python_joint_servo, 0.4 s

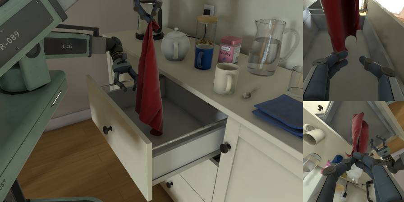R joints -47 118 191 0 -100 -117, 467 281 1077, 21 22 -95, -95 29 -14, 0, tips 0 -4 146, 12 7 148, -12 11 146. L joints 59 75 82 45 -110 -35, 376 398 757, 31 -77 -56, -93 -38 0, 25, tips 0 22 145, 12 -21 147, -12 -21 147. Torso joints 511. Camera 436 -549 1225, 3 87 -50, 100 -4 0
right.servo_j([-0.825, 2.063, 0.191, -0.003, -1.748, -2.036])
right.gripper.move(0.000)
right.move_thumb(0.000, -0.004, 0.146)
right.move_index(0.012, 0.007, 0.148)
right.move_middle(-0.012, 0.011, 0.146)
left.servo_j([1.029, 1.314, 0.082, 0.785, -1.918, -0.604])
left.gripper.move(0.025)
left.move_thumb(0.000, 0.022, 0.145)
left.move_index(0.012, -0.021, 0.147)
left.move_middle(-0.012, -0.021, 0.147)
torso.move(0.511)

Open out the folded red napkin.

right.servo_j([-0.824, 2.063, 0.191, -0.003, -1.747, -2.038])
right.move_thumb(0.000, 0.002, 0.144)
right.move_index(0.012, 0.001, 0.145)
right.move_middle(-0.012, 0.009, 0.146)
left.gripper.move(0.026)
